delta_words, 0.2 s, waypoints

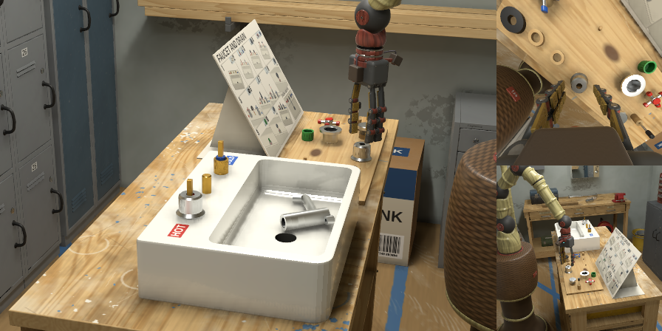R 289 659 1886, -1 100 0, -53 0 85, 62. Base. Camera 1606, 1 37 93, 100 -2 0

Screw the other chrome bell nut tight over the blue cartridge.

R left 1 down 7 away 1 B500500500
